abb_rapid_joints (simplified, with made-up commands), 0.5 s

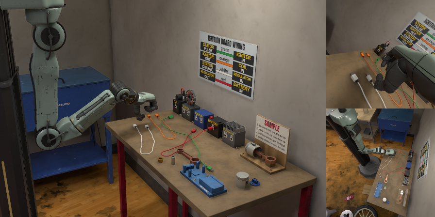R joints -10 -12 135 26 -72 -26, 473 186 69, 26 22 -94, 72 60 34, 15, tips 22 32 129, 23 80 130, 8 53 89, -13 49 79. Torso joints 564. Base. Camera 217 -1505 734, 18 92 -35, 98 -19 0
MoveAbsJ [-10.1,-11.7,134.8,26.2,-71.9,-25.6], v10, fine, tool0;
g_MoveTo 15.0;
Set_thumb [21.9,32.4,128.9];
Set_index [23.0,80.2,130.4];
Set_middle [8.1,52.8,89.2];
Set_ring [-13.4,48.6,79.3];
Set_torso [564.4];
Set_base [0.0,0.0,0.0];

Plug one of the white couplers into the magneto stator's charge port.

MoveAbsJ [-7.9,-14.2,137.8,23.2,-78.9,-5.4], v80, fine, tool0;
g_MoveTo 15.1;
Set_index [22.7,80.9,130.5];
Set_middle [8.1,52.9,89.4];
Set_ring [-13.4,48.2,78.9];
